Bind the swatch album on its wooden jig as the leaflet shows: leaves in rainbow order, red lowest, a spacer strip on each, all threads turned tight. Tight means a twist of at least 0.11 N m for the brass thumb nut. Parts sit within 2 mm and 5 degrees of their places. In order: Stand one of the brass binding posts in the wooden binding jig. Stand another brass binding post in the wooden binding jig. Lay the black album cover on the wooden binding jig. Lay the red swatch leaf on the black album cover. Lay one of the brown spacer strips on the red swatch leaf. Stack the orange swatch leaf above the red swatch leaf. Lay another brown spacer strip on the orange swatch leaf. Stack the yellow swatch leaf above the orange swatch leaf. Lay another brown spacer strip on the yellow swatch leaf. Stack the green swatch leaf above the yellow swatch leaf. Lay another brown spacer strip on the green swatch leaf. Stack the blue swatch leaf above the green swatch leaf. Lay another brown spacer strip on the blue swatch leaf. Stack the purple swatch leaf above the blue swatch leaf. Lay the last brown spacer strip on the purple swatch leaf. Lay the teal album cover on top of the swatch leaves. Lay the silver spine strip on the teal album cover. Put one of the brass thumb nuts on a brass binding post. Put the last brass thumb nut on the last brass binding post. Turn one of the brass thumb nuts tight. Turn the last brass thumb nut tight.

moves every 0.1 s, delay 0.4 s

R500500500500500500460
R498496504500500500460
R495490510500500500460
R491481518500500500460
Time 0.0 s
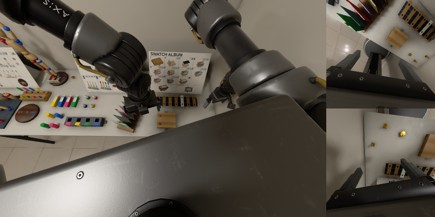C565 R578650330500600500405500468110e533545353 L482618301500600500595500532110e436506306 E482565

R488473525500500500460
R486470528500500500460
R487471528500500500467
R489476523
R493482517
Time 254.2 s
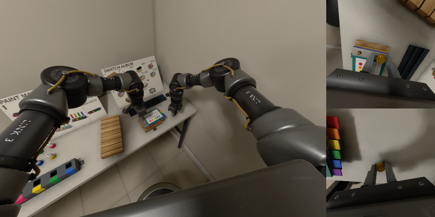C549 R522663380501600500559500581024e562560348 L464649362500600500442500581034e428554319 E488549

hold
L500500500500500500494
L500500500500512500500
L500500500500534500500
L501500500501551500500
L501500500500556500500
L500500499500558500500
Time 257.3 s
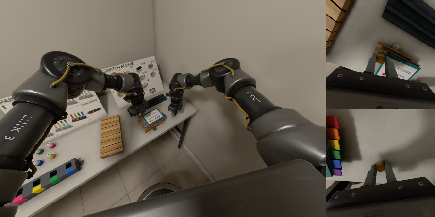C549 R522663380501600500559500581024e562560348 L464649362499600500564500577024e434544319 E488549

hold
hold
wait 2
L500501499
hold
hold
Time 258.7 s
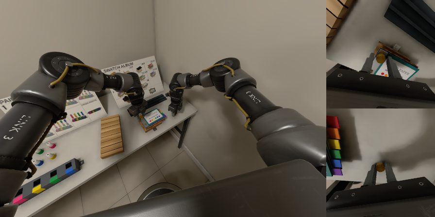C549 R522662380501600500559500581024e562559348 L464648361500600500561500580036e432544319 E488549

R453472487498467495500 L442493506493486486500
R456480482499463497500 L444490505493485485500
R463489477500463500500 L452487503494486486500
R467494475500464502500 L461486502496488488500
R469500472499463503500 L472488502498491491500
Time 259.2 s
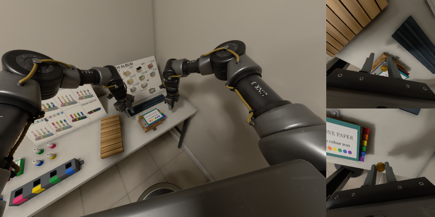C549 R512642378504600498542500591024e554544347 L444643363516598492547500589036e413543316 E488549

R469503472499463503500e481491493 L482491501498494494500
R468506472499463503500 L490495500
R468506472498464502500
R471506474498467502500 L501500500500500500500
R475504479499472502500e482505494
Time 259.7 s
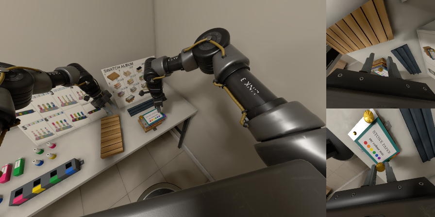C549 R492636366505600501474500597024e538537343 L420637365540591490525499597036e396546309 E488549

R481503485499479501500e487507496
R487503491499483500500e489505496
R494502496500474500500
R498500498500464501500
R500499499500473500500
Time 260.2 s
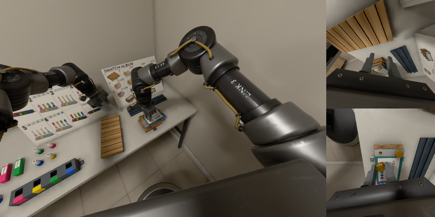C549 R477639352500600501422500563024e527536338 L418635365543590490522500598036e395547309 E488549

hold
hold
hold
R500503501
R500507501500500501500
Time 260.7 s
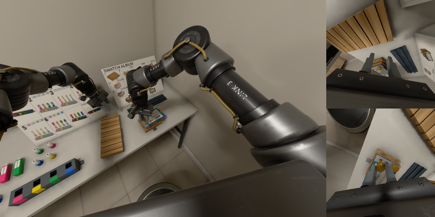C549 R473640350500600500402500521024e523534336 L418635365543590490522500598036e395546309 E488549

R500511500
R500513500
R500512500
R500509500
R500507499
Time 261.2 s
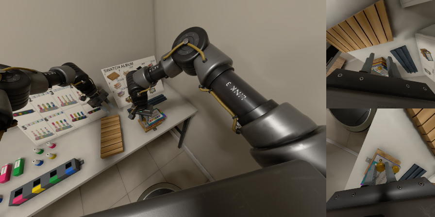C549 R473641350500600500402500520024e523536336 L418635365543590490522500598036e395546309 E488549

R500505499
R500504500
R500503500
hold
hold
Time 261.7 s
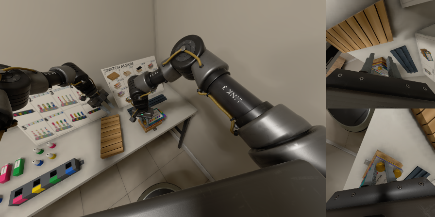C549 R473647350500600500402500520024e522540337 L418635365543590490522500598036e395546309 E488549

R500501500500523500500
R500501500500546500500e510519507
R500501500500555500500
R500501500500557500500
R500501500500558500500
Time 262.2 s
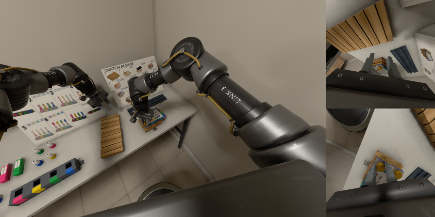C549 R473648350500600500402500520024e522541337 L418635365543590490522500598036e395546309 E488549

R501501500500558501500
R501501500500557501500
R500501500500557500500
R500501500500557500500e501510501
R500501500500557500500e500502500
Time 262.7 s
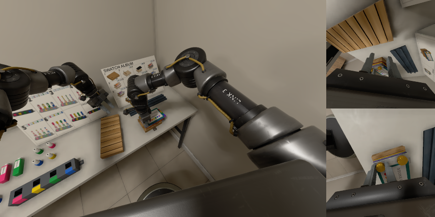C549 R473648350501600500458500591024e526549339 L418635365543590490522500598036e395546309 E488549

R500501500500558500500e500502500
R500501500500557500500e500502500
R500501500500557501500e501502502
R500501500500556501500e501499501
R500501500500556500500e500499499
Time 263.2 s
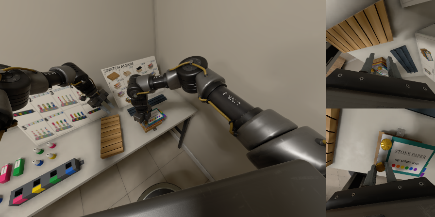C549 R473648350500600500558500582024e528555340 L418635365543590490522500598036e395547309 E488549

R500501500500557500500e499499500
R500501500500557500500e499501501
R500501500500557500500e500502500
R500501500500556500500e500503500
R500501500500556500500e499500500 L500500500
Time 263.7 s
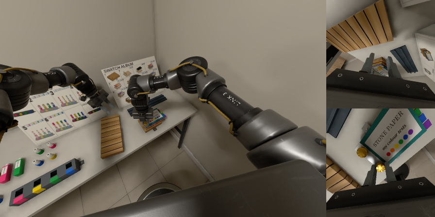C549 R473649350500600500600500491024e528555341 L418635365543590490522500598036e395547309 E488549

R500501500500557500500e499499500
R500501500500556500500e502501499
R500501500500556500500e501500499
R500501500500557500500e500502500
R500501500500557500500e500502500
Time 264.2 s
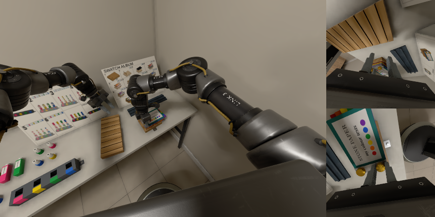C549 R473649350500600500542500409024e528556340 L418635365543590490522500598036e395547309 E488549

R500501500500553500500
R500501500500534500500
hold
hold
hold
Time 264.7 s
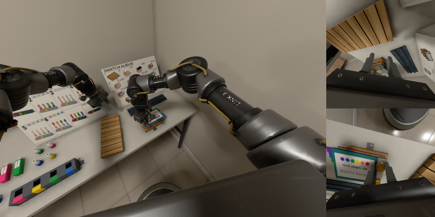C549 R473648350500600500443500418024e528556340 L418635365543590490522500598036e395547309 E488549

hold
R500501500500497500510
R500501500500491500500e500496499
R500501500500472500500
R500500500500453500500
R500500499500444500500e495484498
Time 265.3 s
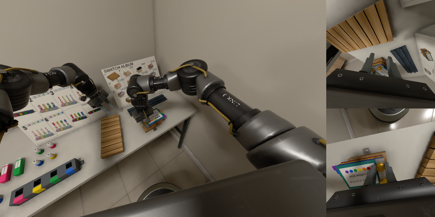C549 R473649350500600500421500438024e528558341 L418636365543590490522500598036e395547309 E488549

R501500499500444500500
R501499500500443500500
R500499500500444500500
R500500500500443500500
R500500500500444500500
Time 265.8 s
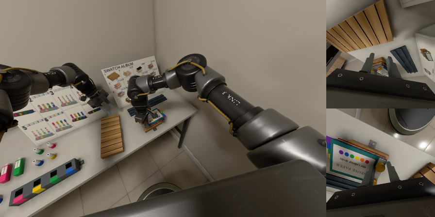C549 R473649349500600500479500402034e527553340 L418635365543590490522500598036e395547309 E488549

R500499500500443500500e497494498
R500499500500444500500e500499500
R500500500500444500500e502499501
R500500500500443500500e500501500
R500500500500443500500e500502500
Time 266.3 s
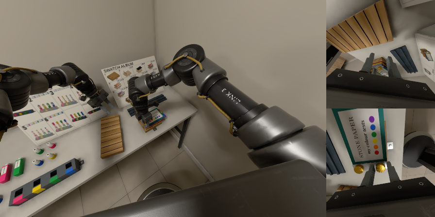C549 R473649350500600500574500433034e524546338 L418635365543590490522500598036e395547309 E488549

R500500500500444500500e500501500
R500500500500443500500e502499501
R500500500500443500500e500501500
R500500500500444500500e500499500
R500500499500443500500e500498500
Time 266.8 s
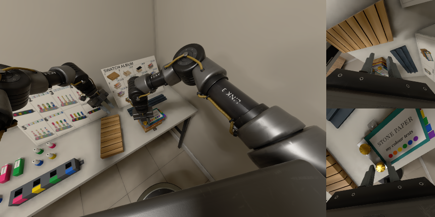C549 R473648350500600500595500530034e524546338 L418635365543590490522500598036e395546309 E488549

R500500500500444500500e500499500
R500500500500443500500e502500501
R500500500500443500500e500501500
R500499500500444500500e500500500
R500499500500443500500e500501500
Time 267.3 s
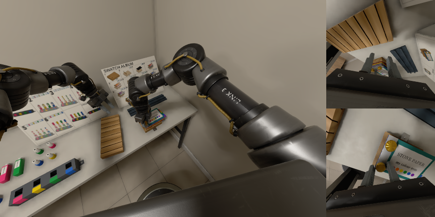C549 R473649349500600500522500598034e524546338 L418635365543590490522500598036e395547309 E488549

R500500499500443500500
R501500499500443500500
R500499500500448500466
R500500500500469500500
R500500500500496500500
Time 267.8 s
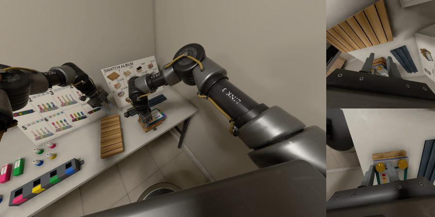C549 R473649350500600500426500567034e524545338 L418635365543590490522500598036e395546309 E488549

R500500500500525500500
R500500500500546500500
R500500500500555500500
R501500500500557500500
R501500500500557500500
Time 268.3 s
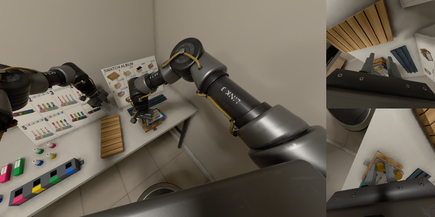C549 R473649350500600500403500523024e522541337 L418635365543590490522500598036e395546309 E488549

R501500500500557500500
R500500499500557500500
R500500499500556500500
R500500499500556500500
R500500499500556501500e505507501
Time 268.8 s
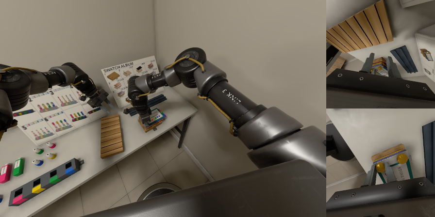C549 R473649350500600500467500595024e526549339 L418635365543590490522500598036e395546309 E488549

R500500500500557501500e502502501
R500500500500557500500e500501499
R500500500500557500500e498498500
R500500500500557500500e499499500
R500501500500557500500e501502499
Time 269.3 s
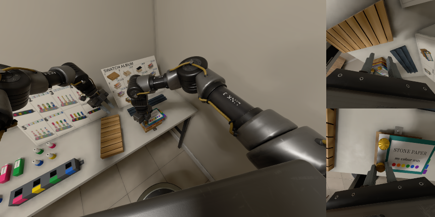C549 R473649350500600500565500576024e528556340 L418635365543590490522500598036e395546309 E488549

R500501500500557500500e499501500
R500501500500557500500e500502500
R500501500500556500500e502500499
R500501500500557500500e499498500
R500501500500557500500e500500500
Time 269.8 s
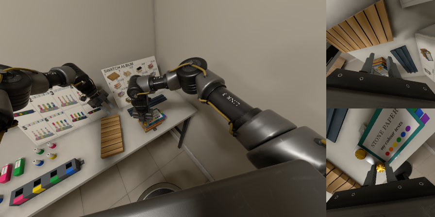C549 R473649350500600500598500481024e528557340 L418636365543590490522500598036e395547309 E488549

R500501500500557500500e500500500
R500501500500557500500e500500500
R500501500500557500500e501503500
R500501500500557500500e499501501
R500501500500557500500e500501500
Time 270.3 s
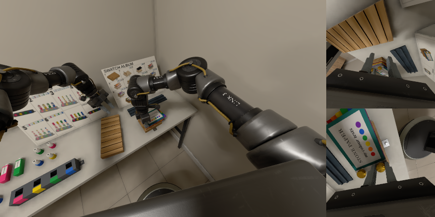C549 R473649350500600500534500406024e528556341 L418635365543590490522500598036e395547309 E488549

R500501500500553500500e500500500
R500501500500534500500
hold
R500501500500502500500
hold
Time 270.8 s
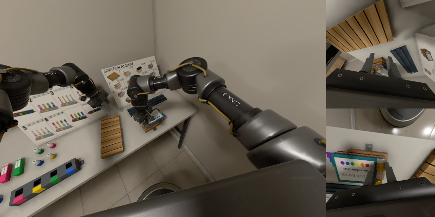C549 R473649350500600500435500424024e528556341 L418636365543590490522500598036e395547309 E488549

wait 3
R500501500500497500510
R500501500500491500500
R500500500500472500500
R500499500500453500500
R501499499500444500500e495484497
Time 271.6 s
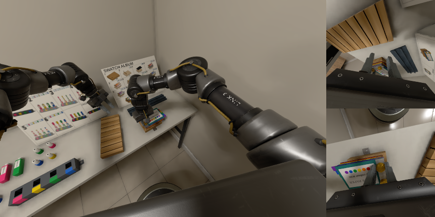C549 R473649350500600500421500438024e528556341 L418635365543590490522500598036e395546309 E488549

R501500499500443500500
R500499500500443500500
R500500500500443500500e493485496
R500499500500444500500e495489497
R500499500500444500500e500496500
